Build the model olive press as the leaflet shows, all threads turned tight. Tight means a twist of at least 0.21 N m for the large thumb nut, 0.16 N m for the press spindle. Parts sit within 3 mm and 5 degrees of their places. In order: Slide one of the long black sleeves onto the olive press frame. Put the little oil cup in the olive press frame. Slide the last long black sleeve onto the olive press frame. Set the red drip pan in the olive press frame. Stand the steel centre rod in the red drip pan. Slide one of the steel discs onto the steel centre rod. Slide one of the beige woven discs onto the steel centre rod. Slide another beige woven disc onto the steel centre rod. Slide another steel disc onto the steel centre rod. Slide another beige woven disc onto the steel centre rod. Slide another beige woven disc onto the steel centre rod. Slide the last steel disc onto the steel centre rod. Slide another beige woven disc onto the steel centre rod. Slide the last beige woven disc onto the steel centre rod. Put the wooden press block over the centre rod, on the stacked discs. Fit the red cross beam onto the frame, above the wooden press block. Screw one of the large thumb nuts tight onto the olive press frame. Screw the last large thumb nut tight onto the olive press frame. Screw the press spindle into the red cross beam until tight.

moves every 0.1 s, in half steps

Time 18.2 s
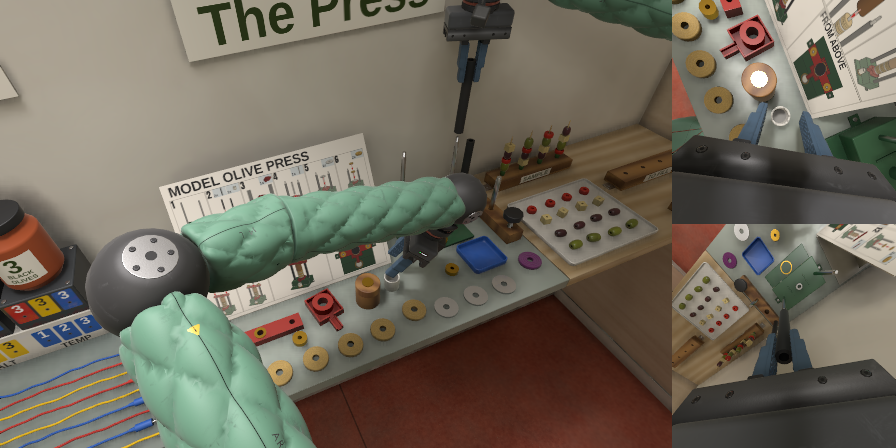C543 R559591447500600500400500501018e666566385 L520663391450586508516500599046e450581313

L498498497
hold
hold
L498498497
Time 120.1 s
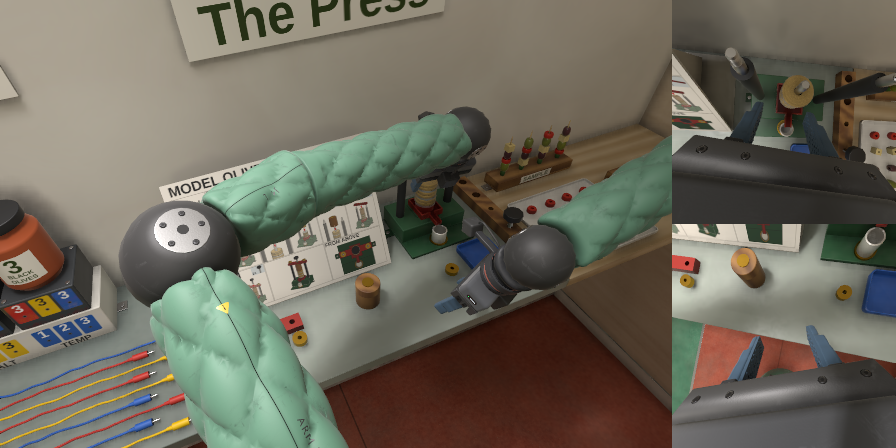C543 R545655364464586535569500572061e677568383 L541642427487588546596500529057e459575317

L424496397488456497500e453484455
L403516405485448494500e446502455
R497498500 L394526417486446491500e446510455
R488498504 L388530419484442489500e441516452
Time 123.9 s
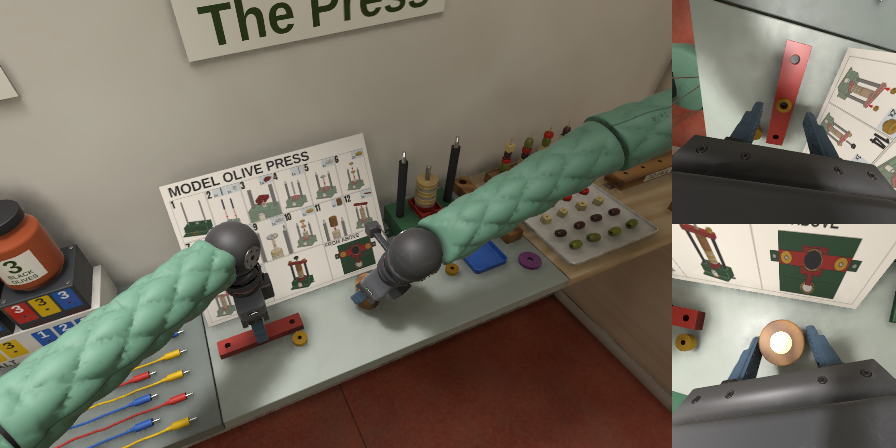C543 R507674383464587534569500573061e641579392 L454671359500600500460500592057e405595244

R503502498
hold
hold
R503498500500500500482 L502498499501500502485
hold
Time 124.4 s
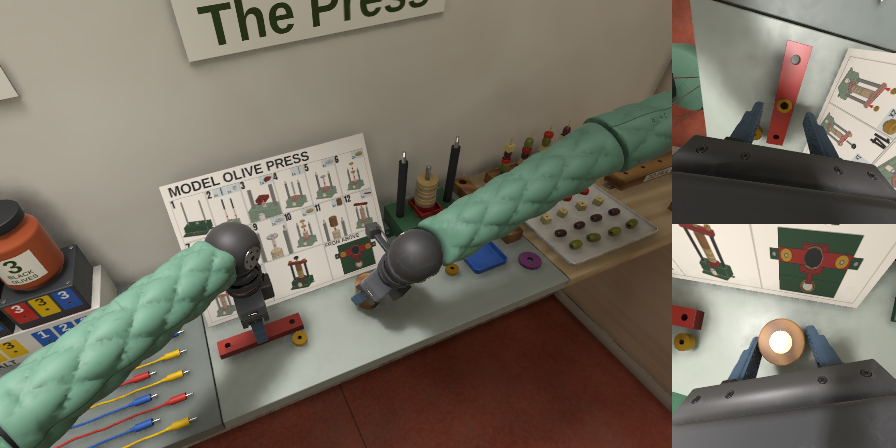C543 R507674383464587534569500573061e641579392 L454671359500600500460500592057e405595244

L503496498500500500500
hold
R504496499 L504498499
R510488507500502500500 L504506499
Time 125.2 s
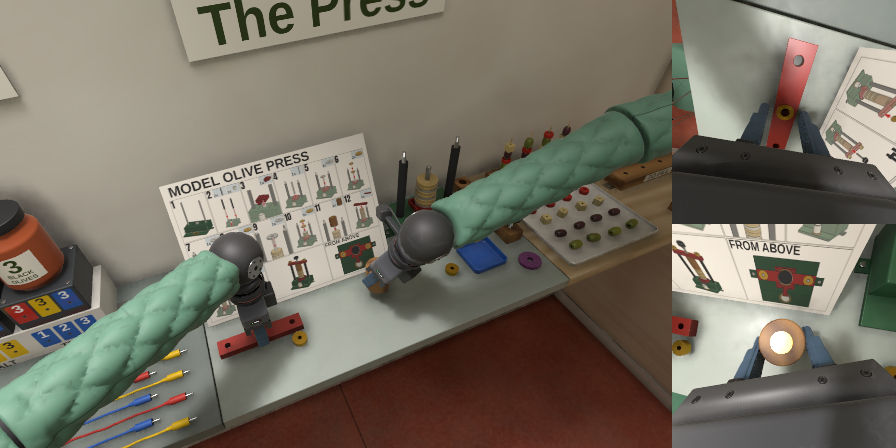C543 R514667390465587535571500570051e651576391 L454677359500600500460500592042e405598245

R569422571500510500500 L503518498
R571420574500510500500 L502508499
R571420574500510500500e574492484
R572420576500510500500e567490482
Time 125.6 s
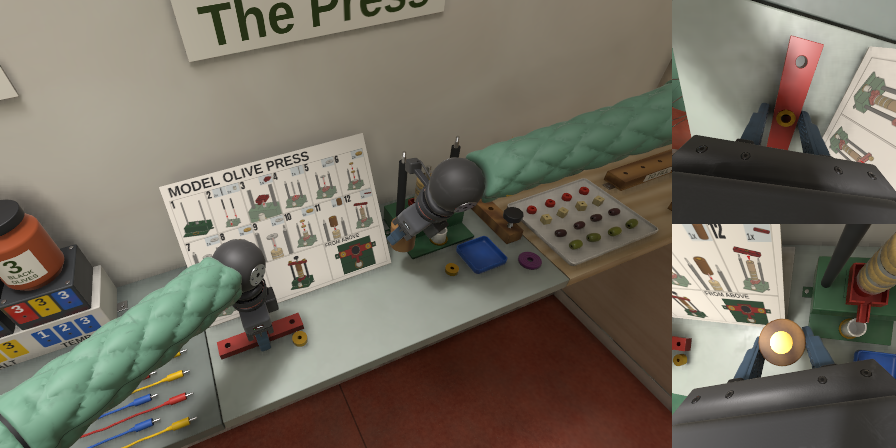C543 R528651406467587537576500566051e669572387 L454680359500600500460500592042e404599245

R572418576503510500500e564492482
R571422574503510500500e555496483
R566428568500510500500e546500485
R556436558500508500500e534500489
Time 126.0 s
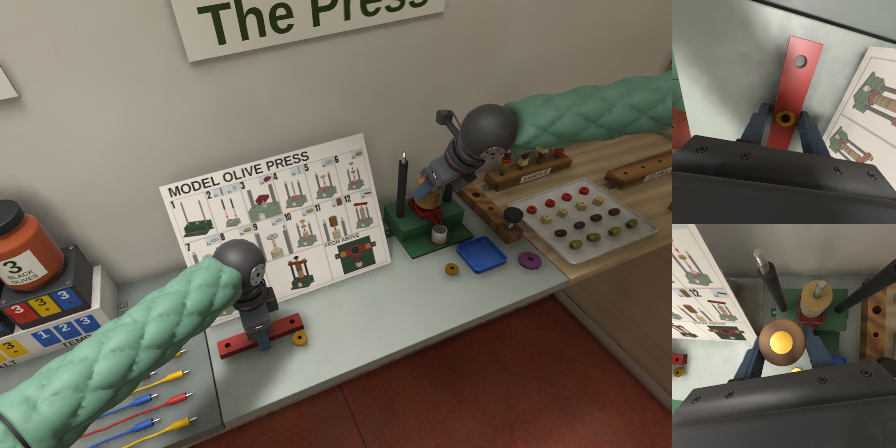C543 R542636421470587540580500560051e683570382 L454680359500600500460500592042e404599245

R547450545500506500500e522502493
R531466531
R520478517500502500500
R510488507
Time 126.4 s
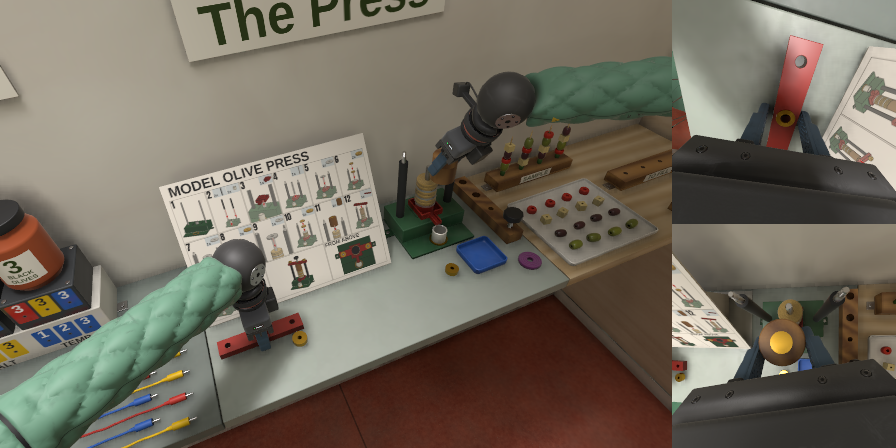C543 R549628429471587540582500558051e688569380 L454680359500600500460500592042e404599245

hold
hold
hold
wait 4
R491498522
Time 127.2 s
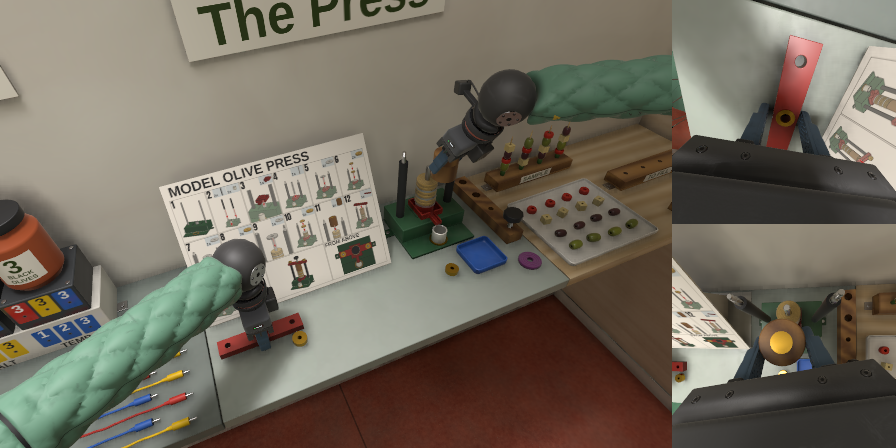C543 R549628429471587541582500558051e689569380 L454680359500600500460500592042e404599245

R481498547
R474500562
R476500558e451510522 L502498499
R487502535
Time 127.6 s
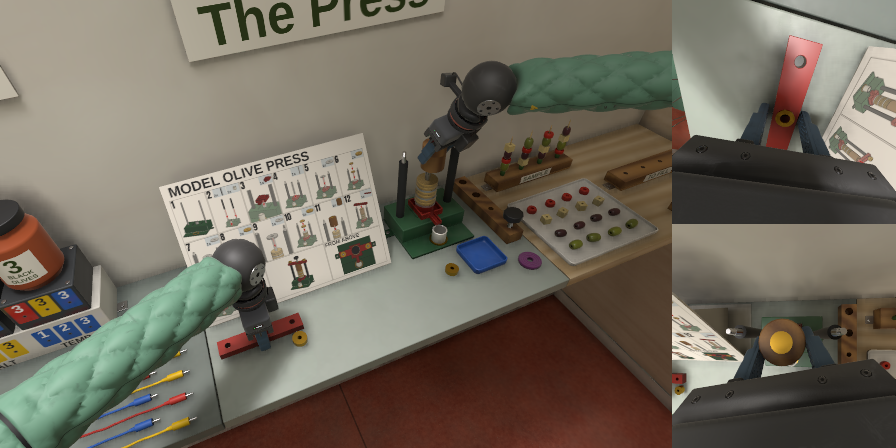C543 R544629440471587540582500558051e682571383 L454680359500600500460500592042e404599245

R497502510
R505508496
R505514496
R504520499
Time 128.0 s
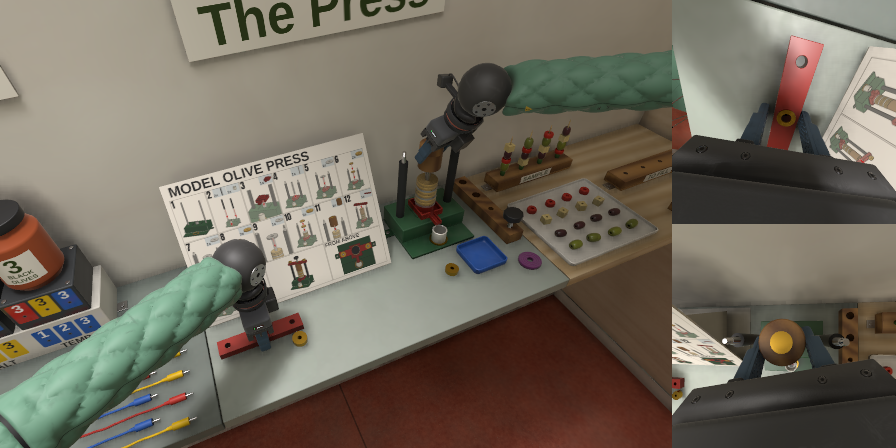C543 R543631441471587541582500558051e681572384 L454680359500600500460500592042e404599245

R503524500
R502528499
R503530498
R503524498
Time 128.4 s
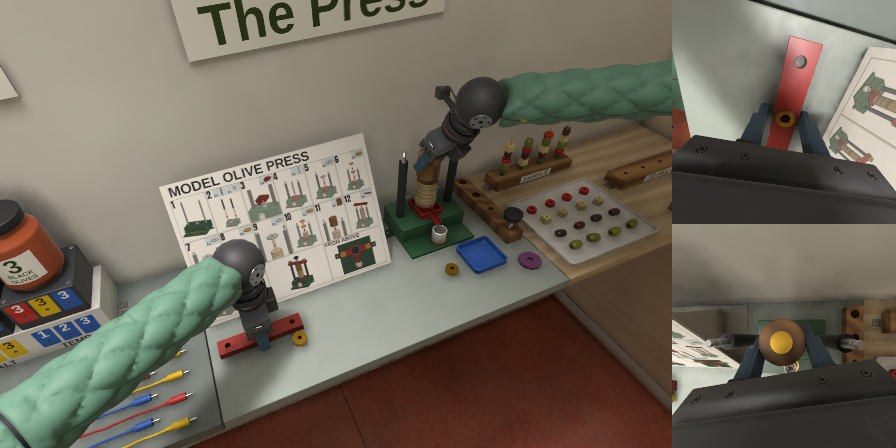C543 R543637442471587540582500558051e681574385 L454680359500600500460500592042e404599245

R503514498
R503504498
hold
hold
R502498499500500500510 L502496499500500500480
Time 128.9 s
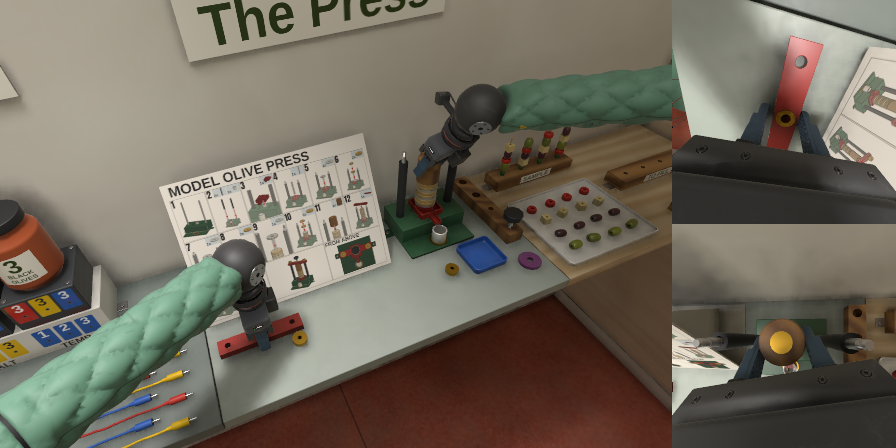C543 R543639442471587541582500558051e681575386 L454680359500600500460500592042e404599245

hold
hold
R504498499
hold
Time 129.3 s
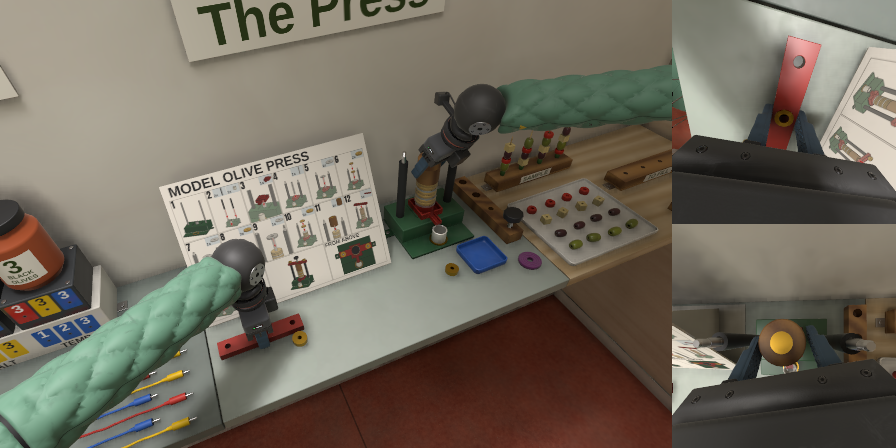C543 R543640442471587541582500558061e681575386 L454680359500600500460500592032e404599245

hold
R507494492 L510492503
R514486479e502494496 L521484511
R531474454499494498500 L543468527e518480554
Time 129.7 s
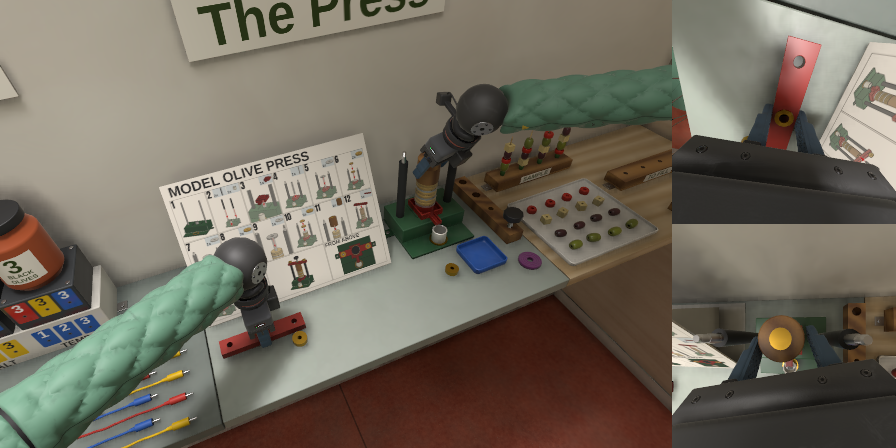C543 R544639440471587541582500558061e682574385 L456679360500600500460500592032e405598247

R550462424496484498500 L568448544e531464577
R563466397491462492500 L590432560
R567482376486434485500 L601426567
R557504379483414478500e551536494 L599428568e552462601
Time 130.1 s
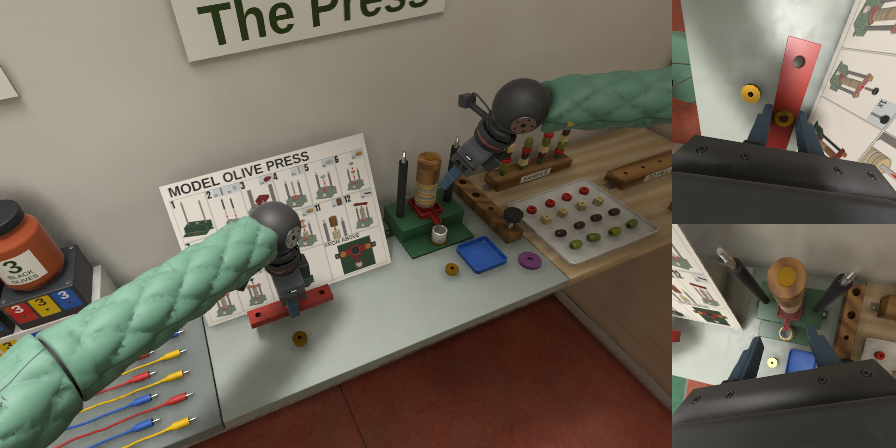C543 R555633421468590528564499577061e697575379 L472668371500600500460500592032e412590262

R544524396485404474500e520534507 L593436563e555462596
R532536410489398468500e493532518 L587436562e557464592
R530546414493388465500e475528524 L591434564e564468594
R530556420501386464500e462524526 L596430563e568468594
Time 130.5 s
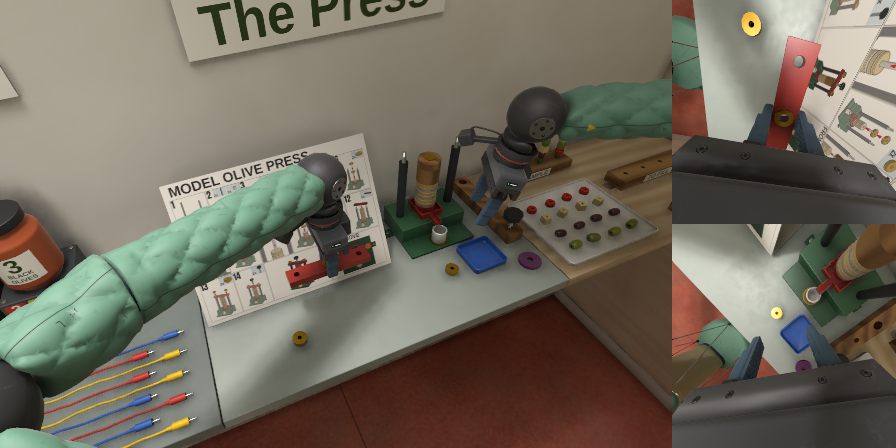C543 R564640402478598501497499600061e700581380 L491655385500600500460500592032e423581280

R530574430507394467500e459524529 L598428564e574468592
R525592441509408473500e459528529 L600424565e580470592
R517592462507440482500e467532525 L598428566e585474589
R509580478506468491500e474532522 L599426568e592476588
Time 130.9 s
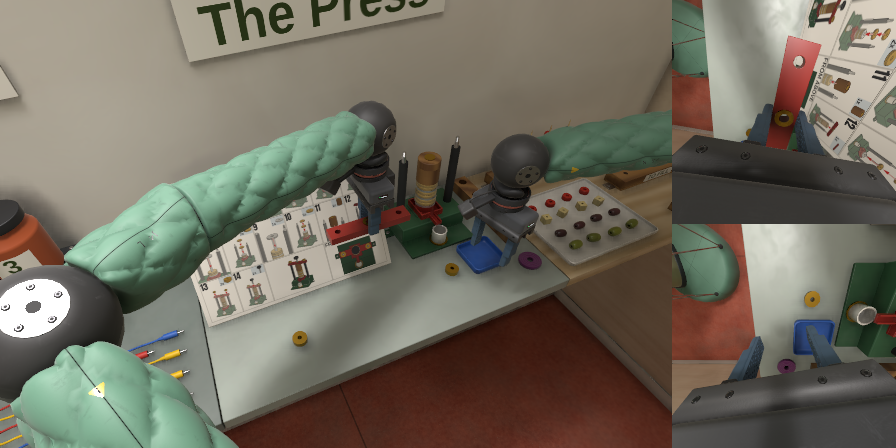C543 R569658390498600499438500578061e695585384 L511640400500600500460500592032e439573297

R503556490502488496500 L598430566e594480584
R499532496 L598428566e597482582
R498512497 L598426566e603484580
L590430570e606492577
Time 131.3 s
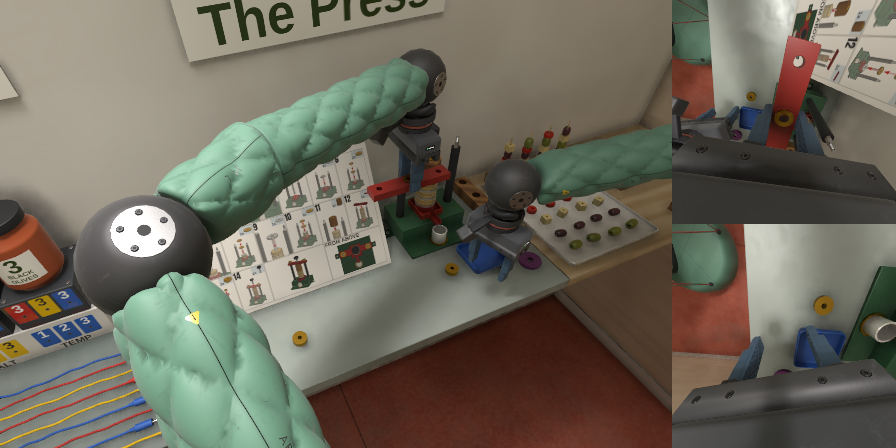C543 R569667390500600500434500575061e694588386 L532626415500600499460501592032e457567311

L575438586e616502580
L554454597e612518578
L528472594e599530571
L510492576e578534556
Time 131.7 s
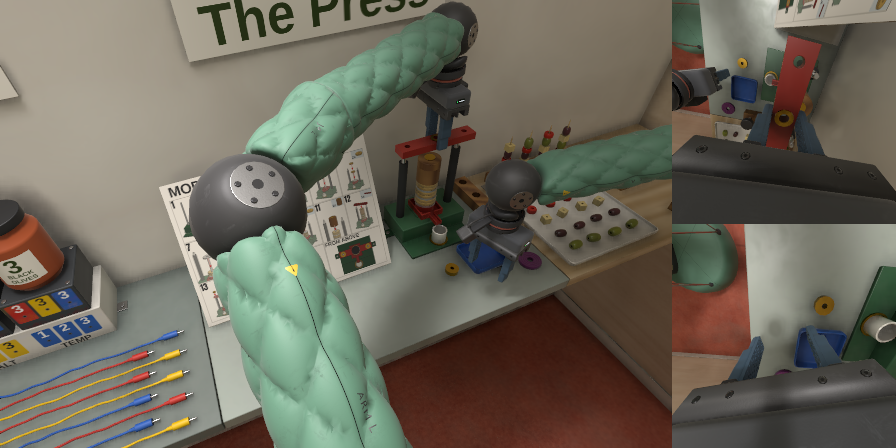C543 R570667390500600500434500575061e693588386 L545617434500600499460501592032e479567325

L497508542
L495514516
L493508500
hold
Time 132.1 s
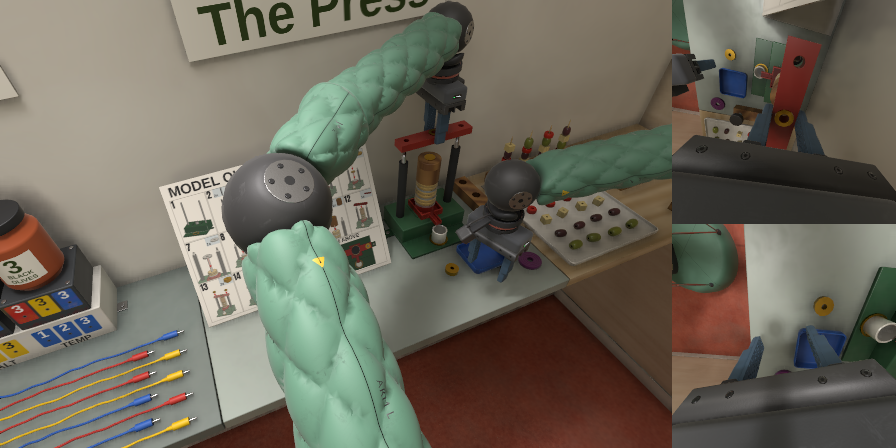C543 R569667389500600500434500575061e693588386 L544619441500600500460500592032e483570329

hold
L500496497
hold
hold
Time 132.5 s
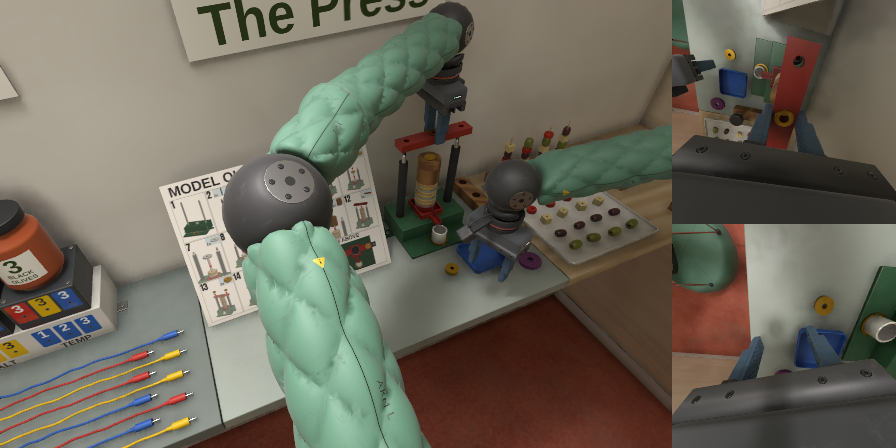C543 R570667390500600500434500575061e693588386 L545619441500600500460500592032e483570329

R496496498 L495496494
R495496496 L492496493
hold
hold
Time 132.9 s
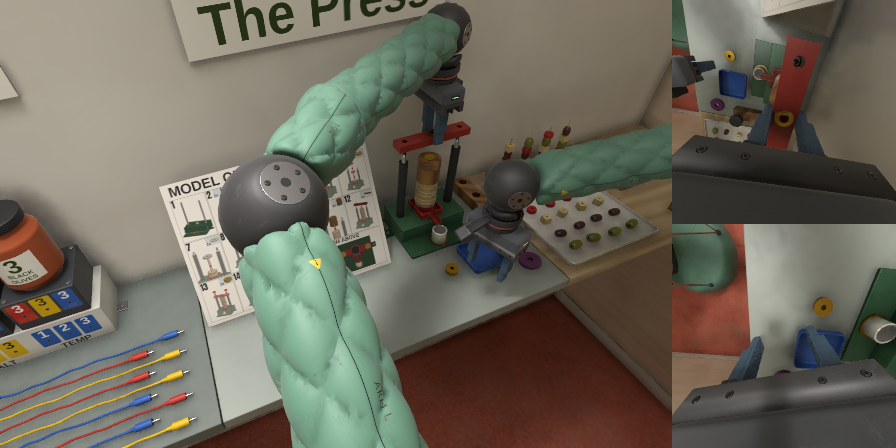C543 R569667389500600500434500575061e693588386 L543620440500600500460500592032e482570328

hold
L500500497
L499506496
R498496497 L499512496
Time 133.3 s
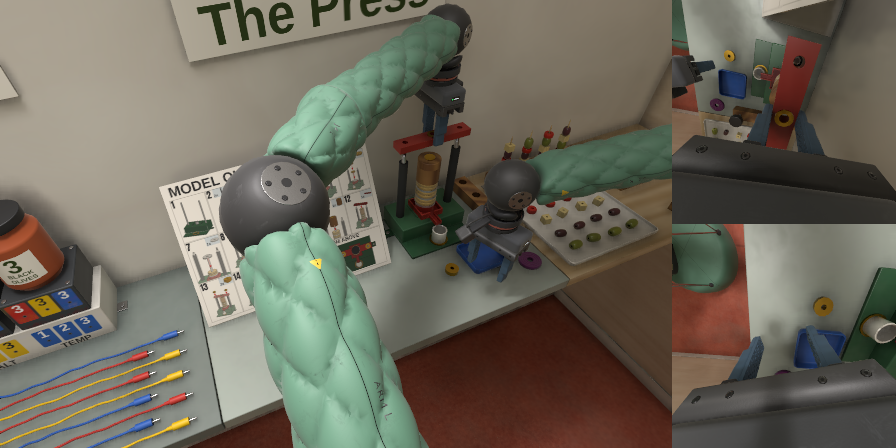C543 R569667390500600500434500575061e693588386 L544621440500600500460500592032e482570329

L498516497
L499522496
L499526496e510522517
L500524497
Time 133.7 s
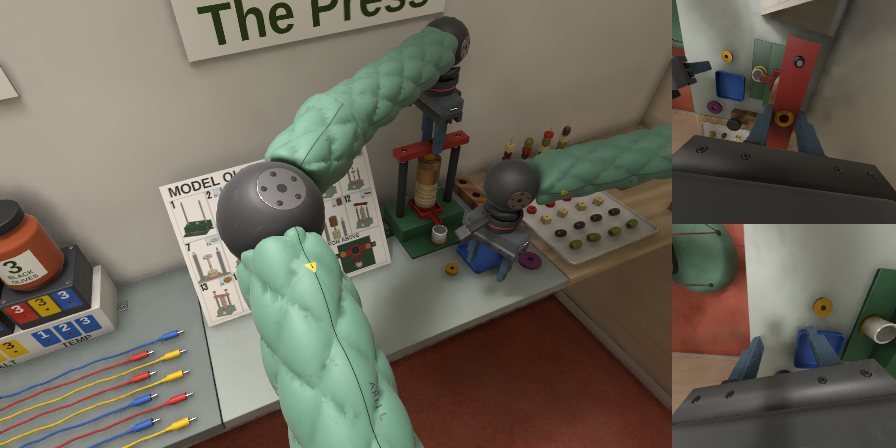C543 R569666390500600500434500575061e693588386 L544626440500600500460500592032e481572329

L499520496
L498510497
hold
hold
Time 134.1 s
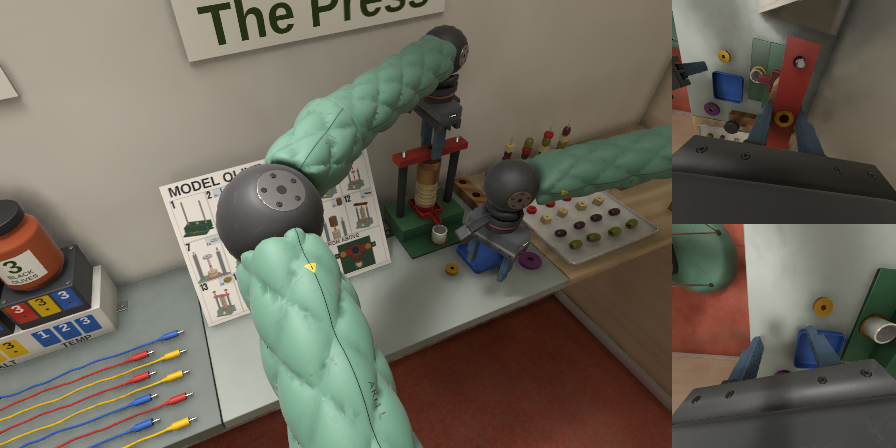C543 R569666389500600500434500575061e693588386 L544629440500600500460500592032e480573329

hold
R499498498500500500479 L499498496500500500510
L499498496500500500508
hold
hold
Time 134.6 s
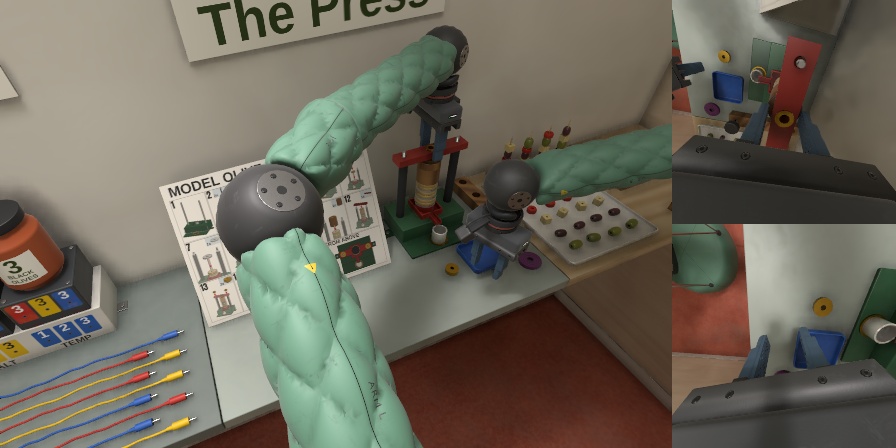C543 R569667390500600500434500575039e693588386 L544629440500600500460500592042e480574329

R498496497500498500500 L500494497
R493496500500490500500 L500482497
R485496506500476500500 L498462497
R473494518502454499500 L498430497e528488507
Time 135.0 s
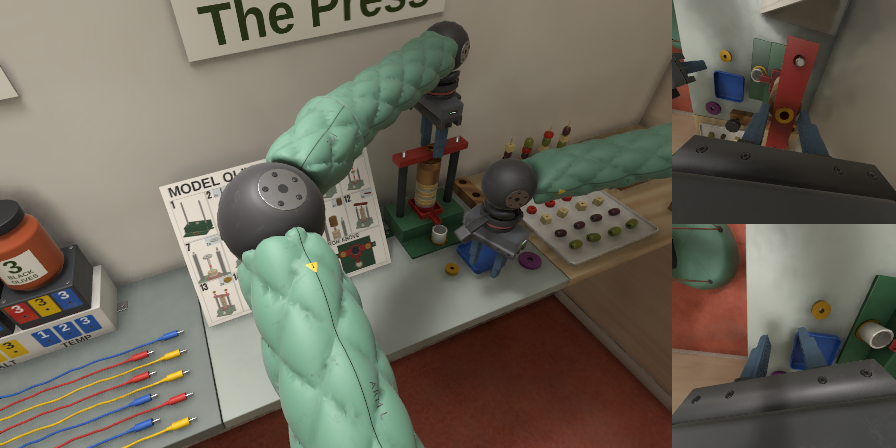C543 R568667390500600499428500569040e691589387 L544626440500600500460500592040e481573329

R461494525503434500500 L496402495e534474502
R453492531501422502500 L491382484500494500500e531464494
R453496531500420500500 L476384468500486500500e511464484
R458504527500432500500 L451422442500470500500e466468465
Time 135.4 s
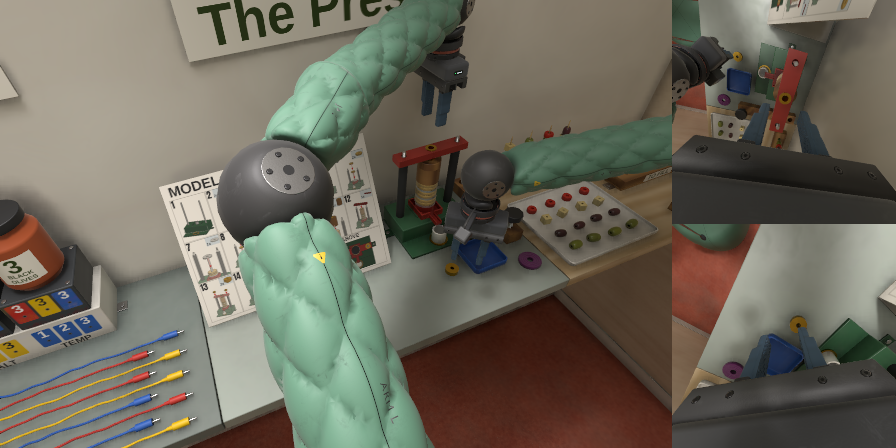C543 R559666397500600500403500525040e683591390 L542604438500600500456500590040e483563325

R469516519500450500500 L430476420500458500500e427480450
R482520509500472500500 L422524411500452500500e408496442
R493516500 L426556413500454500500e411508445
R502508499 L430570415500456500500e412514446
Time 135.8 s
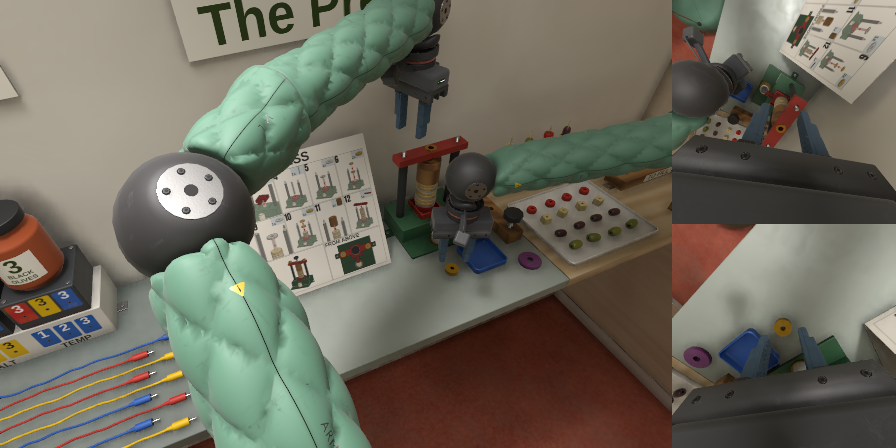C543 R554670400500600499400500501040e679594392 L528606421500600501431499572040e465558311

L430574415499456498500e416518446
L432572416499456498500e425520447
L430572415499456498500e428522444
L429572416500456500500e429522443
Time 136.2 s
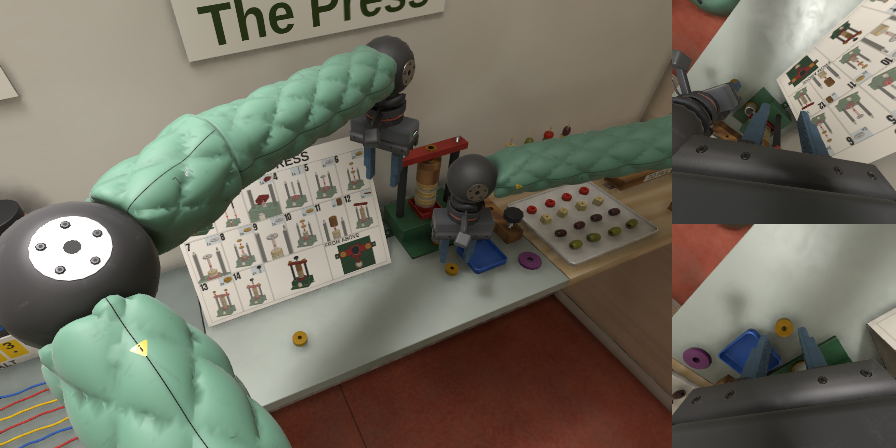C543 R555670400500600500400500501040e680594392 L514622404500600500412500547040e447559296

L429572416500456500500e434524442
L429574416498456501500e438524442
L430572415497456500500e441526442
L432572416499456498500e441528439
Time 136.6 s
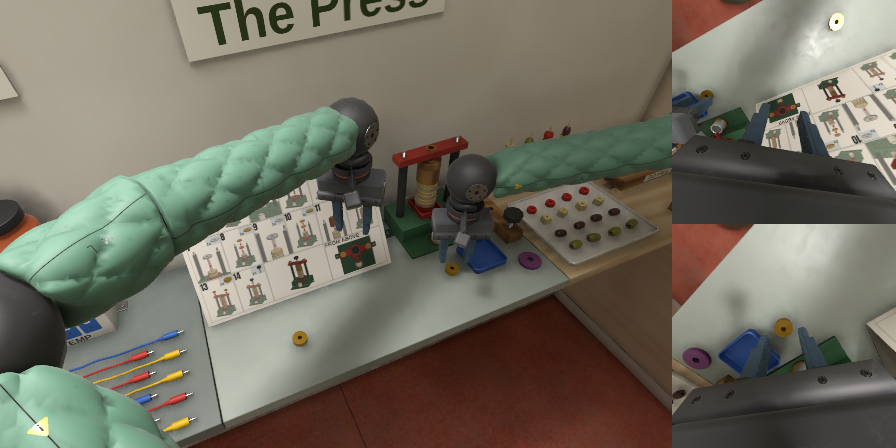C543 R555670400500600500400500501040e680594392 L499638387500600500401500517040e433562280

L430570418500456500500e446530438
L430572418500456500500e450532437
R499498498500498500500 L433570418500456500500e453534438
L434570420500458500500
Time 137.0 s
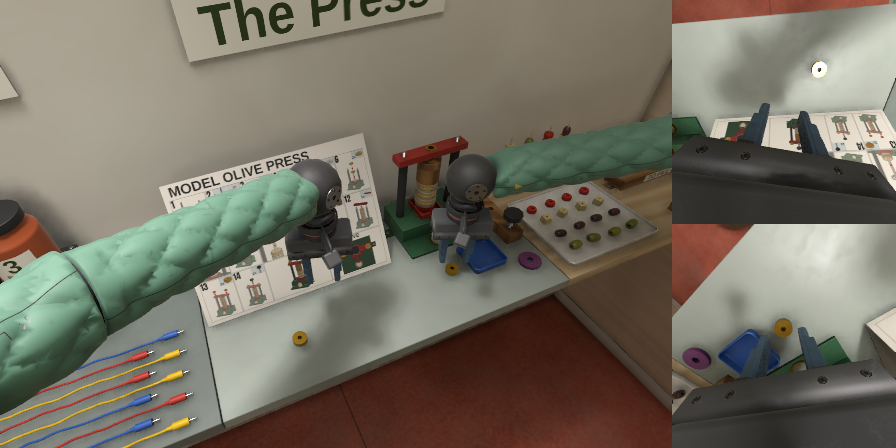C543 R555670400500600500400500501040e679594392 L485653370500600500401500485040e422567264

L438566424498460501500e444568442
L448562439500468500500e452572456
L465554457500478500500
L482540476500488500500
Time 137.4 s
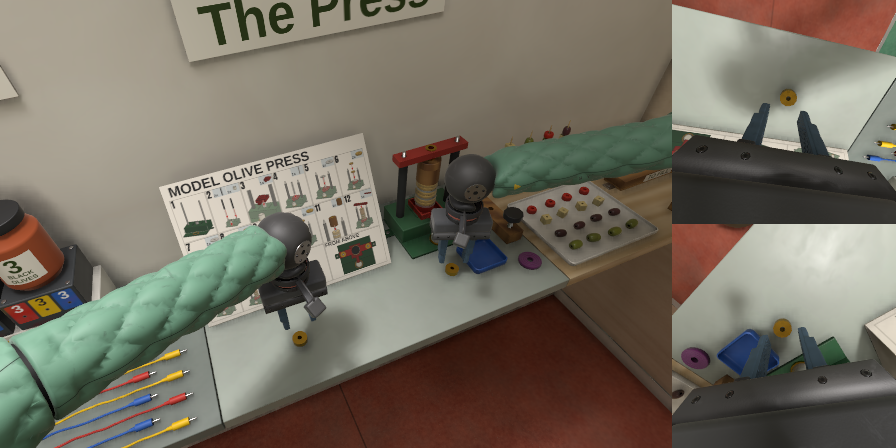C543 R554670400500600500400500501040e679594392 L474667357500600500407500462040e412579252

L498524491
L503510500498498501500
hold
L502496499500500500500
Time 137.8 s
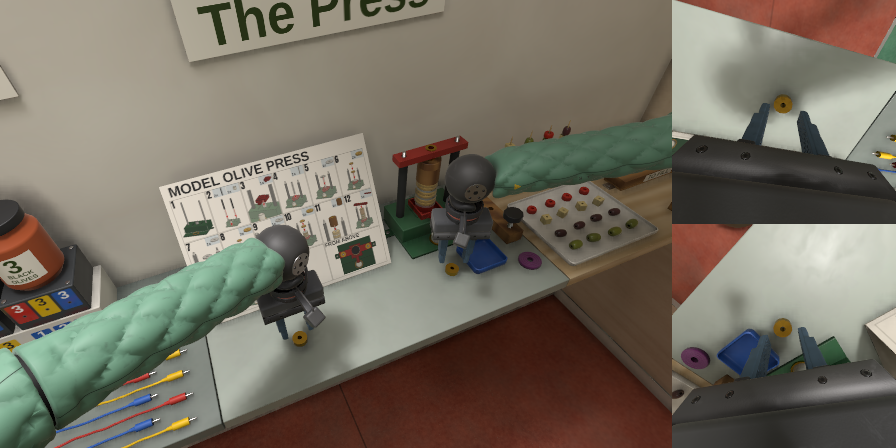C543 R554670400500600499400500500040e679594393 L473671357500600500408500460040e412580252

hold
hold
hold
R504496499 L506496501
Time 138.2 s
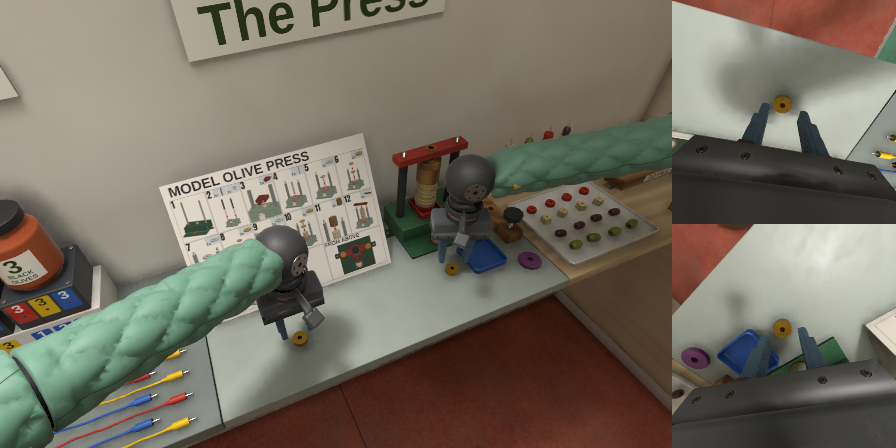C543 R554670400500600500400500500040e679594393 L473671356500600500408500460040e412580251

R507498500
L506498501
hold
R502496499
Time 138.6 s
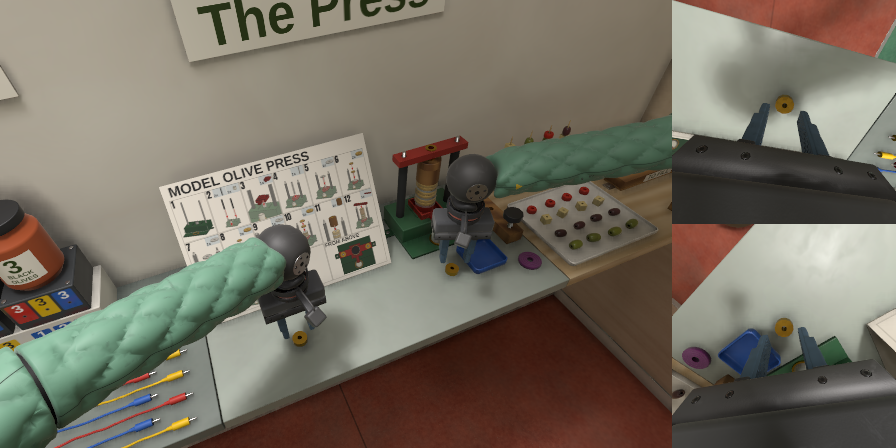C543 R555670400500600500400500500040e680594392 L474671357500600500408500460040e412580252

hold
R502500499
R503510498
R503524498
R503536498 L502496499
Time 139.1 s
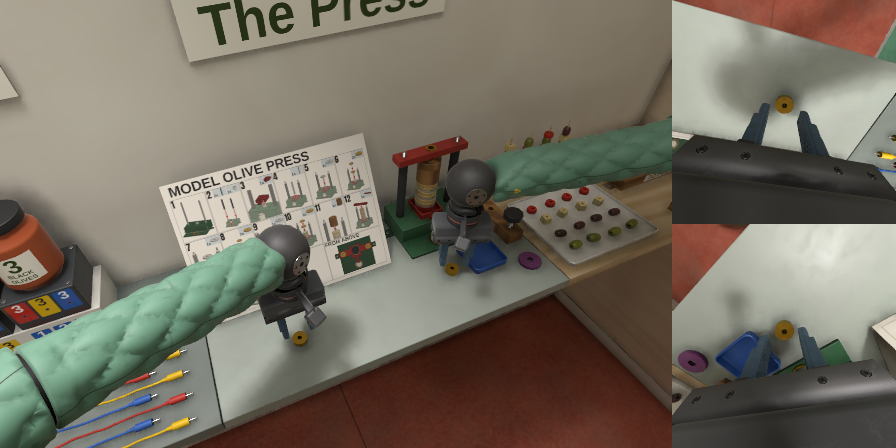C543 R555674400500600500400500500040e680596393 L474671357500600500408500460040e412580252

R502538496
R503530498e488514507
R502516499
hold
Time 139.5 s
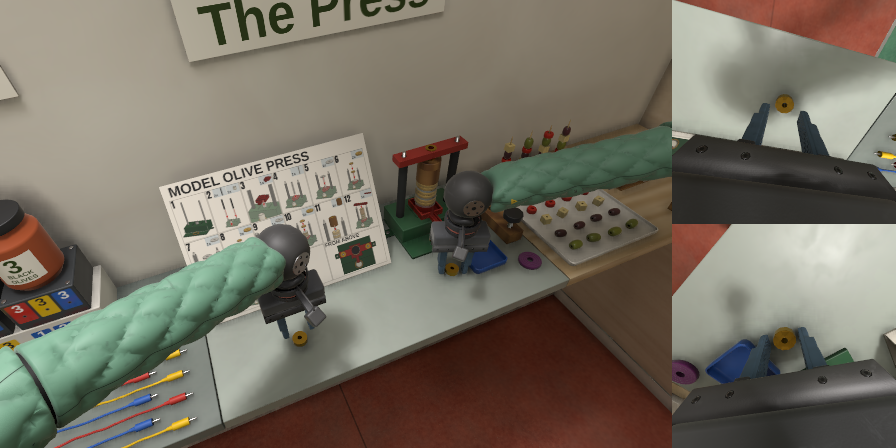C543 R555680400500600500400500500040e679598393 L474671357500600500408500460040e412580252

hold
hold
R502498499500500500479
hold
hold
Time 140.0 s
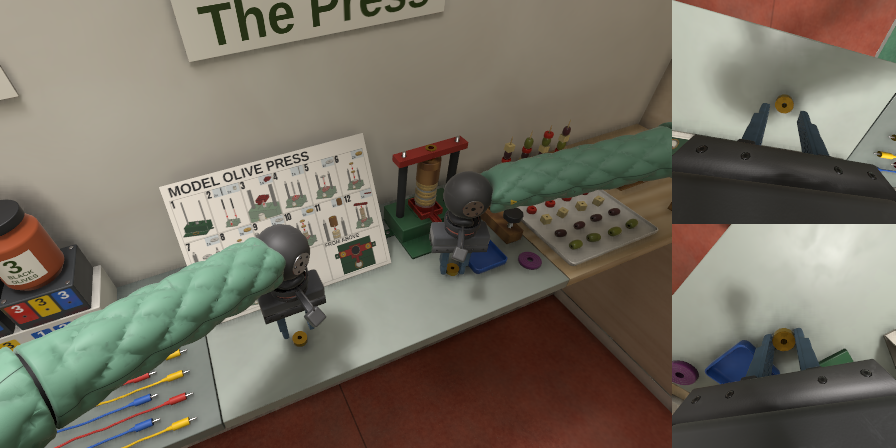C543 R555680399500600499400500500029e679598394 L474671357500600500408500460040e412580252

hold
R503492498
R502478499
R501454502
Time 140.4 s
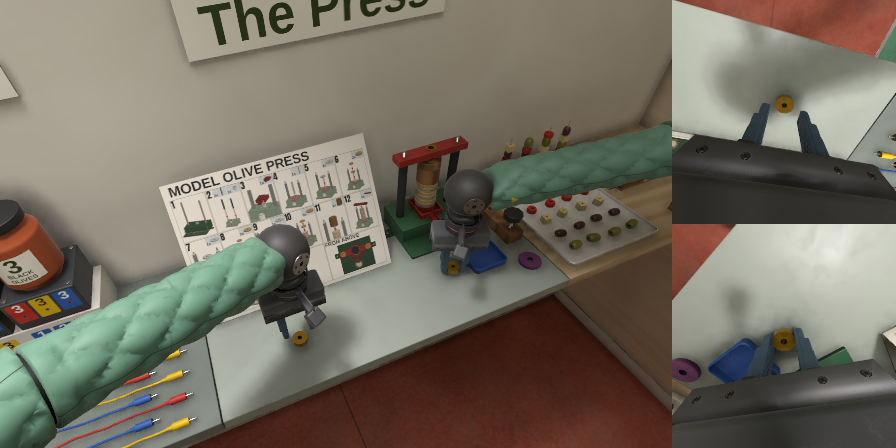C543 R555677400500600499400500500029e679597393 L474671357500600500408500460040e412580252

R502422509501496502500
R503394518501490502500e500464490
R503378530500484500500e494458489
R503380543502478499500e490464493
